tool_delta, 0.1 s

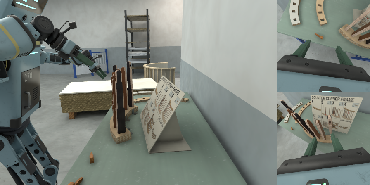R -218 81 770, 63 64 44, 57 0 -82, 44. L -274 251 1359, 64 77 -1, -1 0 -100, 82. Base. Camera 471, -1 27 96, 100 2 0

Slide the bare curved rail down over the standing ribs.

R500500500500500500500 L500500500 B503501498
